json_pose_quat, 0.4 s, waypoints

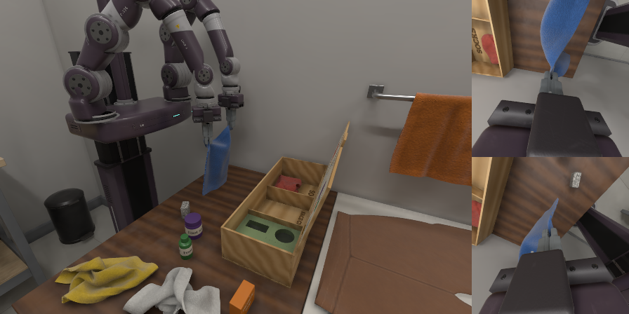R 342 25 258, 0 0 -100, -70 -71 0, 5. L 340 192 276, 1 0 -100, -100 0 -1, 3. Base. Camera 813 -585 532, -46 79 -41, 87 50 -1
{"right": {"position": [0.342, 0.025, 0.258], "rotation": [0.001, -0.925, 0.381, -0.001], "gripper": 0.005}, "left": {"position": [0.340, 0.192, 0.276], "rotation": [0.004, -0.709, 0.705, -0.006], "gripper": 0.003}, "base": [0.000, 0.000, 0.000]}

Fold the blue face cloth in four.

{"right": {"rotation": [0.001, -0.925, 0.380, -0.001], "gripper": 0.000}, "left": {"rotation": [0.004, -0.708, 0.706, -0.006], "gripper": 0.000}, "base": [0.000, 0.000, 0.001]}
